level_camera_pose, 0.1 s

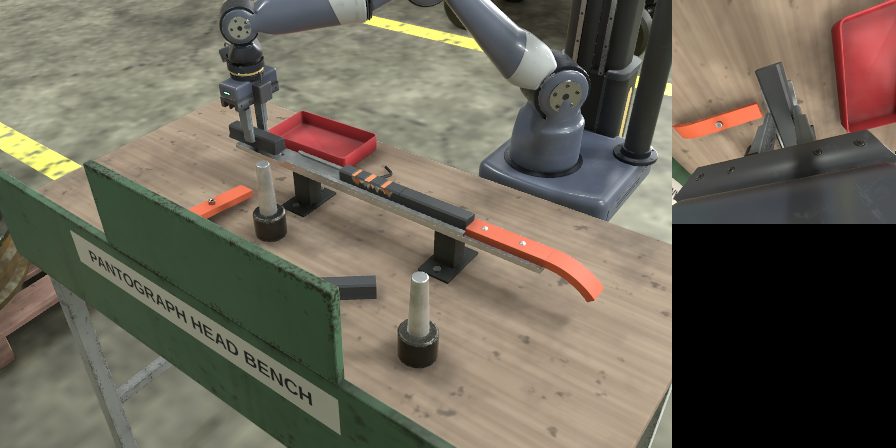R -190 631 1183, 1 100 0, 63 -1 78, 26. Base. Camera 744, -3 59 81, 100 5 0
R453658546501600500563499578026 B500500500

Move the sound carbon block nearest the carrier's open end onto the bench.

R454652546501600500563499578000
